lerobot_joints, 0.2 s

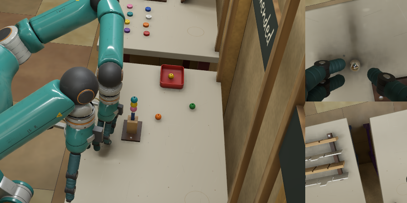R joints 166 73 -98 77 122 -115 -50, 497 -263 307, 0 0 -100, 0 100 0, 126, tips 0 -75 146, 12 74 147, -12 74 147. L joints 146 64 -101 115 -68 75 160, 454 103 39, 0 -1 -100, 9 100 -1, 28, tips 0 23 146, 12 -21 146, -12 -22 147. Torso joints 311. Base. Camera 741 -940 1150, -11 74 -66, 97 22 8
{"right_j1.pos": 165.9, "right_j2.pos": 73.4, "right_j3.pos": -97.9, "right_j4.pos": 76.5, "right_j5.pos": 122.5, "right_j6.pos": -115.1, "right_j7.pos": -49.8, "right_grip.pos": 100, "right_thumb_x.pos": 0.0, "right_thumb_y.pos": -74.9, "right_thumb_z.pos": 145.6, "right_index_x.pos": 11.5, "right_index_y.pos": 73.6, "right_index_z.pos": 146.7, "right_middle_x.pos": -11.5, "right_middle_y.pos": 73.6, "right_middle_z.pos": 146.7, "left_j1.pos": 145.5, "left_j2.pos": 63.9, "left_j3.pos": -100.7, "left_j4.pos": 115.1, "left_j5.pos": -68.2, "left_j6.pos": 75.2, "left_j7.pos": 159.9, "left_grip.pos": 22, "left_thumb_x.pos": 0.0, "left_thumb_y.pos": 23.1, "left_thumb_z.pos": 145.6, "left_index_x.pos": 11.5, "left_index_y.pos": -21.5, "left_index_z.pos": 146.4, "left_middle_x.pos": -11.5, "left_middle_y.pos": -22.0, "left_middle_z.pos": 146.6, "t1.pos": 310.5, "forward.pos": 0.0, "left.pos": 0.0, "turn_left.pos": 0.0}

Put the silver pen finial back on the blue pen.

{"right_j1.pos": 166.0, "right_j2.pos": 73.4, "right_j3.pos": -97.9, "right_j4.pos": 76.5, "right_j5.pos": 122.5, "right_j6.pos": -115.2, "right_j7.pos": -49.8, "right_grip.pos": 100, "right_thumb_x.pos": 0.0, "right_thumb_y.pos": -74.9, "right_thumb_z.pos": 145.6, "right_index_x.pos": 11.5, "right_index_y.pos": 73.6, "right_index_z.pos": 146.8, "right_middle_x.pos": -11.5, "right_middle_y.pos": 73.6, "right_middle_z.pos": 146.8, "left_j1.pos": 145.1, "left_j2.pos": 63.5, "left_j3.pos": -102.8, "left_j4.pos": 115.7, "left_j5.pos": -69.5, "left_j6.pos": 72.9, "left_j7.pos": 160.3, "left_grip.pos": 22, "left_thumb_x.pos": 0.0, "left_thumb_y.pos": 23.2, "left_thumb_z.pos": 145.6, "left_index_x.pos": 11.5, "left_index_y.pos": -22.1, "left_index_z.pos": 146.4, "left_middle_x.pos": -11.5, "left_middle_y.pos": -22.0, "left_middle_z.pos": 146.5, "t1.pos": 309.7, "forward.pos": 0.0, "left.pos": 0.0, "turn_left.pos": 0.0}
